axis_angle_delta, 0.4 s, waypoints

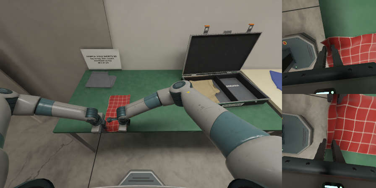R 467 132 14, 5 10 -99, 100 0 5, 21. L 464 274 13, 7 -5 -100, 100 0 7, 19. Base. Head 0 49. Camera 134 2 809, 66 0 -75, 0 -100 0

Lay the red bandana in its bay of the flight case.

right position: 0.4 0.0 -0.1; rotation: -0.03 1.00 0.00 2.5; gripper: 1.1
left position: 0.3 0.0 -0.1; rotation: -0.02 1.00 0.00 3.4; gripper: 1.1
base: 0.0 0.0 0.0
